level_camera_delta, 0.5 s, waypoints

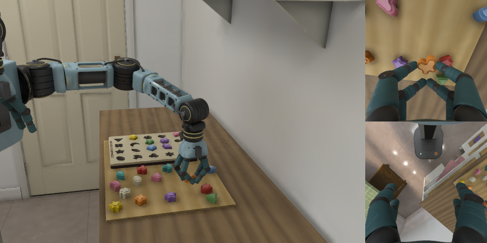R -386 293 666, 0 100 0, 48 0 87, 112, tips 19 -66 131, 19 66 131, -19 66 131, -19 -66 131. L 38 541 922, 0 100 -1, 93 0 37, 30, tips 19 23 131, 19 -23 131, -19 -6 127, -19 8 127. Base. Camera 1513, 1 36 93, 100 -2 0

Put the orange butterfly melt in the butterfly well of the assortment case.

R500500500500500500500 L484500593501581500485t500491498i500515496m500502499r500499499
